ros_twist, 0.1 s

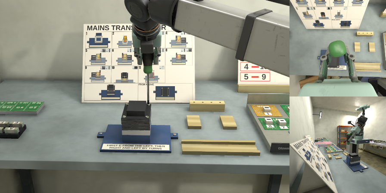R 611 -568 236, 2 -63 -78, -100 -5 1, 32. Base. Camera 566 285 505, 6 -91 -41, -100 -6 -2

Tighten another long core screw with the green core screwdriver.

twist: {linear: {x: 0.004, y: -0.001, z: 0.000}, angular: {x: -0.03, y: 0.01, z: -0.26}}
gripper: {position: 0.026}
cmd_vel: {linear: {x: 0.000, y: 0.000}, angular: {z: 0.00}}
